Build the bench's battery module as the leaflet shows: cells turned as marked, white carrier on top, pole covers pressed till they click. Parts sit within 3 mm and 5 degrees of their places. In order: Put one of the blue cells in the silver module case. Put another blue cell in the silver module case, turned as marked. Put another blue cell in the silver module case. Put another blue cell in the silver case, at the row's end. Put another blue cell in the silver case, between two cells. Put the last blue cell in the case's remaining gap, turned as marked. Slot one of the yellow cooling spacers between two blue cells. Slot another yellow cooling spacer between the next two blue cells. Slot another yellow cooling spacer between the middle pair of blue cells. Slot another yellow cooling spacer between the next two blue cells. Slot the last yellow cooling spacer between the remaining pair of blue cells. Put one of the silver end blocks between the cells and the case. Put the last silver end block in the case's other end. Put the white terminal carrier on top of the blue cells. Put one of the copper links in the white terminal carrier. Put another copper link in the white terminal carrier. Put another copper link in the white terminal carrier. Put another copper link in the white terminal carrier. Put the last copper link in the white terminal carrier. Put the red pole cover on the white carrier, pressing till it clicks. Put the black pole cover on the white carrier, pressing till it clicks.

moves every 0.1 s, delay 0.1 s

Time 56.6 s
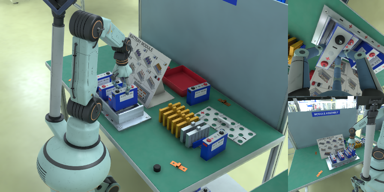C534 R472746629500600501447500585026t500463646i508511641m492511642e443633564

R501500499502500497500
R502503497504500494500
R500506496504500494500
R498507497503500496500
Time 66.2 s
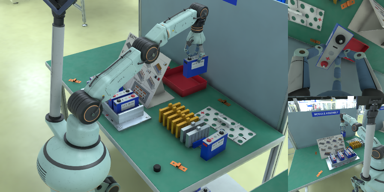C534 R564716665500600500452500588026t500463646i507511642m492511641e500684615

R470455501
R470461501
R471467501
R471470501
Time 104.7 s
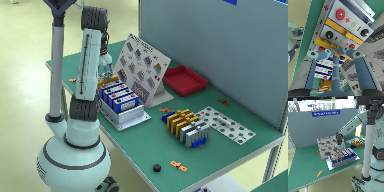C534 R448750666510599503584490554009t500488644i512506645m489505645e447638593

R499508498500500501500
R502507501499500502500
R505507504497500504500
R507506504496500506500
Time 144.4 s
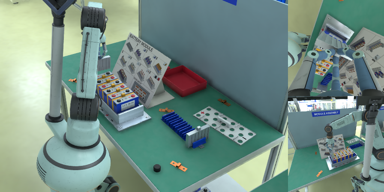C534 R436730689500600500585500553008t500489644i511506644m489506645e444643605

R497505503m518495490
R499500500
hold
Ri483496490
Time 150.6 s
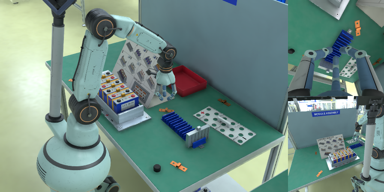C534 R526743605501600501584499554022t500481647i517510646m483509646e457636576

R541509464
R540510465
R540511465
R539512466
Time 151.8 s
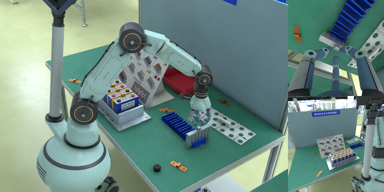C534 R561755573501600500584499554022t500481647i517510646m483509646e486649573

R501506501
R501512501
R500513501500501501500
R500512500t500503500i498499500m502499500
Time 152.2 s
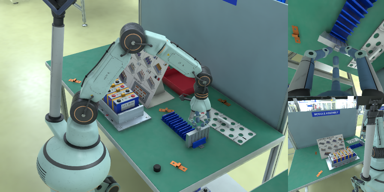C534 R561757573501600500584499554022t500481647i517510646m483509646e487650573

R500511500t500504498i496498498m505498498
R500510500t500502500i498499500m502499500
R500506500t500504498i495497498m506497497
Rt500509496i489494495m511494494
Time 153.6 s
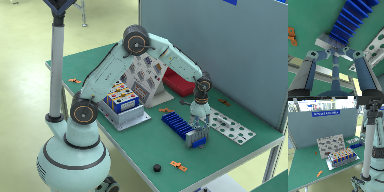C534 R562763573500600500585500553009t500488644i512506644m489505644e490652574

R500479500i485494491
R497471501
R493466503
R482466510m516494491
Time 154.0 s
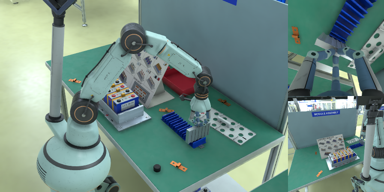C534 R561757573500600500585500553008t500489644i512506644m489505644e486649573

R470469517
R460473521
R456477523i484495491
R455480524
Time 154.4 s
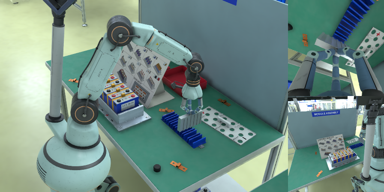C534 R549742580501600500585500553008t500489644i512506644m489505644e471641575

R455483525
R454485525
R453486526
R453488526t500508496
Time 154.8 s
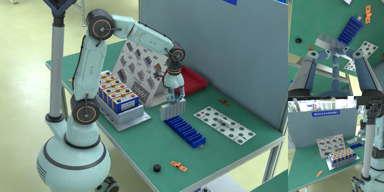C534 R529735591501600499585499553008t500489644i511506644m489505644e453635574

R453489525501500501500
R452490526
R452492526i484495491
R453494526501500502500m517494491
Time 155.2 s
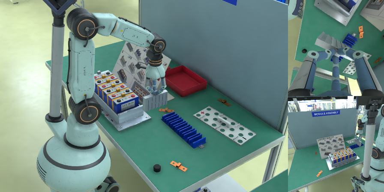C534 R509731603501600500585499553008t500489644i511506644m489506644e438632567

R452495526
R454498525m517495490
R458501523
R469506517i484495491
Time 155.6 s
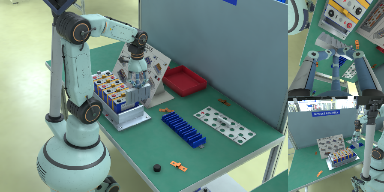C534 R488729614501600500585499553008t500489644i511506644m489506645e432633557

R481508511
R491506505
hold
R500499501
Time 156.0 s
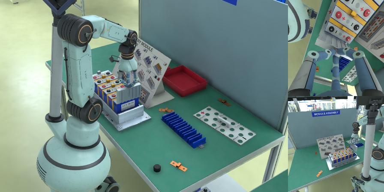C534 R479732619500600500585500553008t500489644i511506644m489506645e435633554

Ri483496491
Rm517495490
hold
R499500500501500498500m518495490
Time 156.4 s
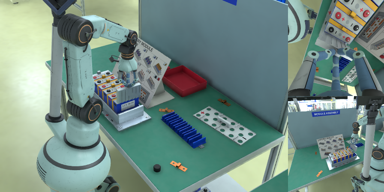C534 R479732619500600500585500553008t500490644i511507644m489506645e435633554

R496501500502499494500
R495506498502499493500
R496515498503499493500t500507497
R498523499503500495500
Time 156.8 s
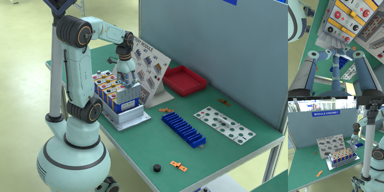C534 R478733620506600502584494553008t500490644i511507645m489506645e434633551

R499527499
R499526500t500506496m518494489
R499524500
R498518499
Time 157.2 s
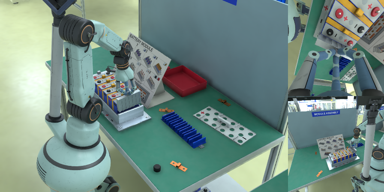C534 R478745619511599505584488553008t500490644i511507645m489506645e437633554

R496512497t500506497
R497508497500500500500i482495490
R500506499499500501500
R503506502498500503500m519494489
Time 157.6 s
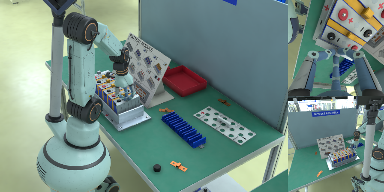C534 R477752618511599505584488553008t500490644i511507645m489506645e439633558

R506506504496500506500
R506504504497500505500
hold
R500499500500500501500t500505497
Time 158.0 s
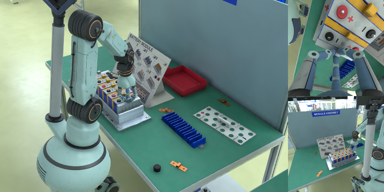C534 R478755619505600500584496554008t500490644i511507645m489506645e443633565

hold
hold
hold
R500501500t500503499i490498496m510497495
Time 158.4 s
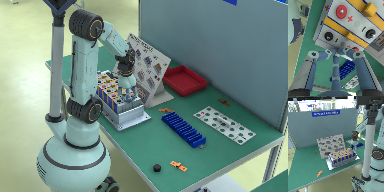C534 R479755620503600500584497554008t500490644i511507645m489506645e443633566

Rt500500501i499500500m501500500
R500500500t500498500i502501500m498501500
Rt500496500i504502500m497502500
Rt500492500i506504500m495504500
Rt500491501i507504501m494505501
Rt500493501i504503501m495503501
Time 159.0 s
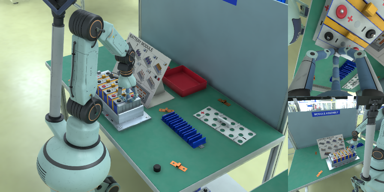C534 R479755620503600500584497554014t500487644i514508645m486507645e443633566

Rt500496501i502501501
Rt500498501
Ri501500501
R500499500t500499501
hold
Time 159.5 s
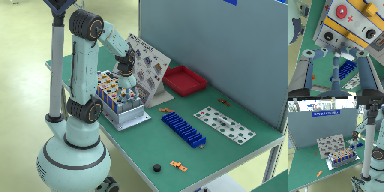C534 R479755620503600500584497554029t500478646i520511646m481511646e443633566

R501494500t500496501i503502500m497502501
R502486500t500497500
R509483499
R522484499499499500500
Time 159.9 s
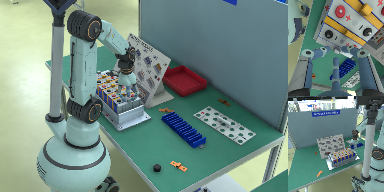C534 R479751619503600500584497554034t500475647i522513647m479512647e442633564

R535488498
R545494497500499500500
R550499497500498500500
R553502497
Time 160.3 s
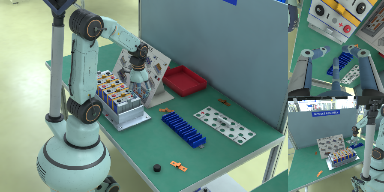C534 R496747618502600500583498555036t500474647i523513647m478513647e443633568

R554504496499499499500
R554506496499498499500
R553507497
R553508497500499499500
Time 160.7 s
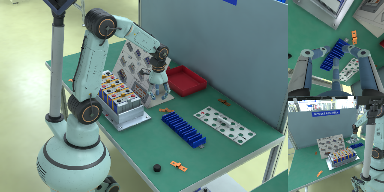C534 R519748616502600500582499557036t500474647i523513647m478513647e455636577

R553510496500498499500
R553511496
R553511497499498500500
R553511497
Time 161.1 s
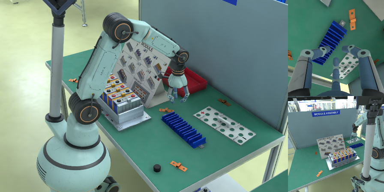C534 R540752614501600500581499559036t500474647i523513647m478513647e472643584

R552513497500499499500
R552514497500498499500
R553514497
R551514497500499499500
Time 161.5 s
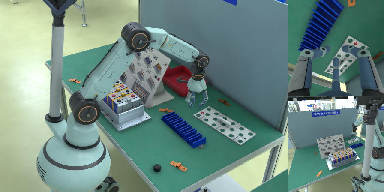C534 R566757612500600499579500561036t500474647i523513647m478513647e489655588

R550516497500498499500
R551517497
R550518498500499499500
R546520498500499500500
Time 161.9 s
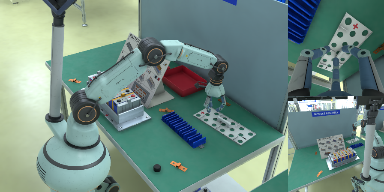C534 R588764610500600499578501563036t500474647i523513647m478513647e506672589

R536520498
R524518499500499499500
R513512500
R505506500
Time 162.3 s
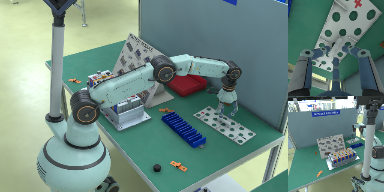C534 R601771609499600499577501564036t500474647i523513647m478513647e518694589

hold
hold
hold
R501506499
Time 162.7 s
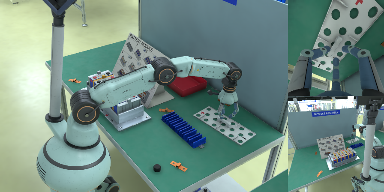C534 R602772609500600499577500564036t500474647i523513647m478513647e519696589

R501511498501501500500
R501512498
R500510499m501499500
R500511500t500504499i494497498m506496498
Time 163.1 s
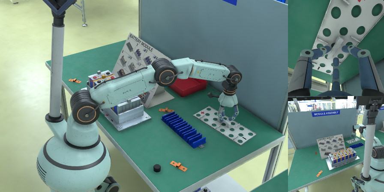C534 R602776609500600500578500563036t500474647i523513647m478513647e519697588

R500511501t500502500i498498500m502499500
R500507500t500506498i493496497m507496497
Rt500499500i501501500m499501500
Rt500499501i501501501m498501501
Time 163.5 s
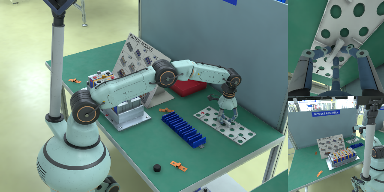C534 R602780609500600500578500563026t500478646i518510645m483510645e520699589

Rt500502502i499500502m501499502
Rt500503501i498499501
Rt500505500i496498500m504498500
Rt500506500i496497500m505497500
Rt500506499i496497500m505497499
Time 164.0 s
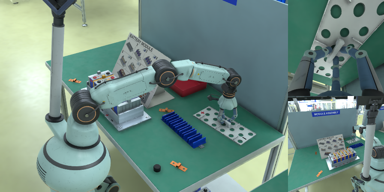C534 R602780609500600500578500563024t500480647i517510647m483509647e520699589

Rt500500499i496497500m505497499
Ri500499500m506496499
Rt500500499
Rm503498500
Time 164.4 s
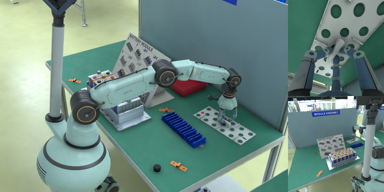C534 R602780609500600500578500563019t500481647i515509647m487509647e520699589

Rt500507497i492495496m506496496
Rt500513494i484491492m512491491
Rt500517492i480489488m517488487
Ri486490491m514489490
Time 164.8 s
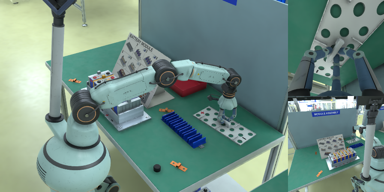C534 R602780609500600500578500563015t500481647i513508646m491507647e520699589

Rt500517492i492490494m511489492
Rt500516492i493490494m510488492
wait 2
R495492500i493489494m509487492
R490484499
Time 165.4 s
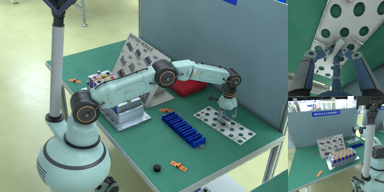C534 R602780609500600500578500563008t500482646i507506644m494506644e520699589

R479479498i494488494m508486492
R468477497
R458474496
R454473496501500501500
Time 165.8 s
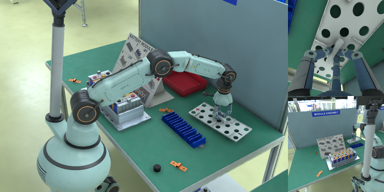C534 R594772608501600500578499563008t500481646i507505644m494505644e513683588

R451472497i495489495m507487493
R451474498
R450474499
R450475500500501501500t500518491i496489495m505487493
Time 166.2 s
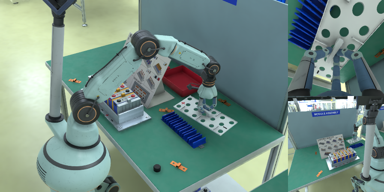C534 R573761607501600501578499563008t500481647i507505644m494505644e496660586

R450476501
R450478503
R449479505500501502500i497489496m504487494
R451481507500502502500
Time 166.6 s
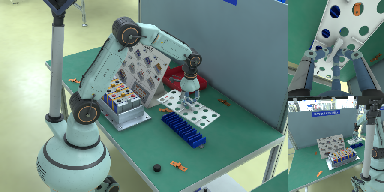C534 R550751608501600501578498562008t500481647i507505644m494505644e478646583

R456484508
R461487509500501501500i498489496
R464489511499502501500
R464490514499502501500
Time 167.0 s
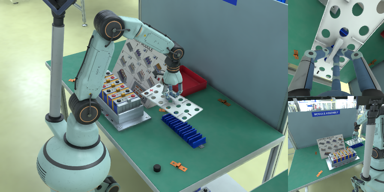C534 R533744611501600501579499561008t500480647i507504644m494505644e462638579

R460491519499503501500
R455491524499503501500
R453493529499503501500t500519490m504487495
R456496531
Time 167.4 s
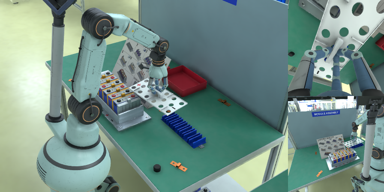C534 R513740619501600499582500557008t500480647i508504644m494505644e451635575

R455498534500502502500
R455500534500502502500
R455502532
R454503531501501501500
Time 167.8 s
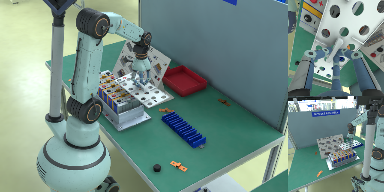C534 R493739633500600498584501554008t500480647i508504644m494505644e449634574

R453504531
R454505531501501501500t499520490i499489497
R456506529
R460506525
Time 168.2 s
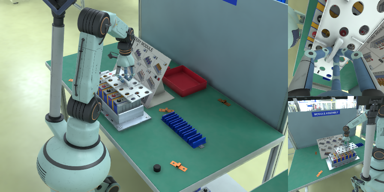C534 R473741647500600498585500553008t500480647i508504644m494505644e449635577

R469504519
R478503514
R489502508
hold
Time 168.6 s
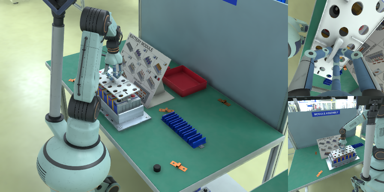C534 R459743656500600499585501553008t500480647i508504644m494505644e449636583

hold
R500499500
R500500500500500501500
R502503501499502505500
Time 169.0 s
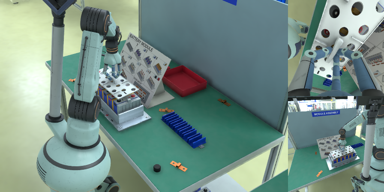C534 R459744656500600499585501553008t500480647i508504644m494505644e449636583

R504506501498504508500
R504508501498503506500
R501509500
R499509499
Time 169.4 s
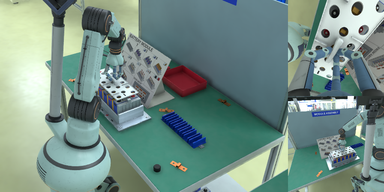C534 R459746657491600497586509550008t500480647i508504644m494505644e451637587

R500509499
R501508500
R500506500
R500503500
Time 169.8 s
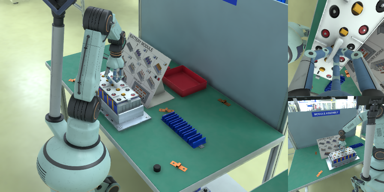C534 R459750656491600497586509550008t500480647i508504644m494505644e452638589

R500501500
hold
hold
Rt500515492i498492497m504494496
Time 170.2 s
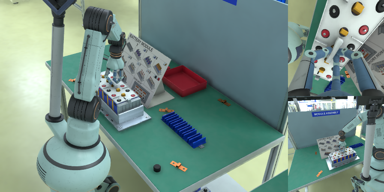C534 R459751656491600497586509550008t500480647i508504644m494505644e452638589

Rt500505498i499497499m501497499
Rt500499500i501500500m499500500
Rt500497500i503502500m497501500
Rt500496499i505502500m495502500
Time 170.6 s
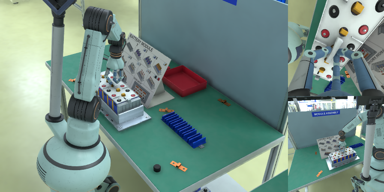C534 R459751656491600497586509550010t500479647i508505644m494505644e452638589

Rt500493499i513507501m485507501
Ri512507502m485507502
Rt500499500i509505502m489505502
Rt500503500
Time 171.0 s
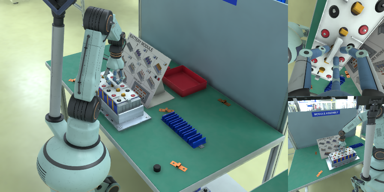C534 R459751656491600497586509550030t500472646i518510645m483510645e452638589

hold
hold
R500499500
R500497500t500504500i496498500m504498500
R501490500
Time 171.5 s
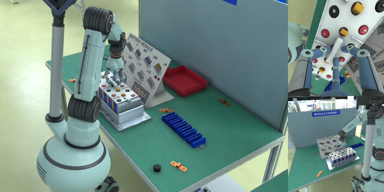C534 R459751656491600497586509550034t500475646i521512646m478512646e452638589

R503482499500499500500t500501500i499500500m501500500
R513479497500496499500t500505499i494497498m506497498
R525479494501491499500t500510496i488493494m512493494
R537485491501487499500t500499500i500501500m499500500
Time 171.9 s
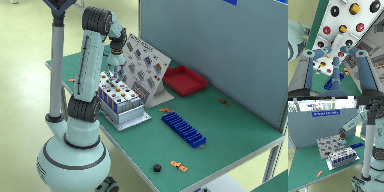C534 R462744656492600497585509552027t500478646i518510646m482511646e451637585

R545491490501484499500t500503499i496498499m504497499
R550497489501482499500t500495502i506504503m494503503
R551502488501482498500i504502502
R551507488501482497500
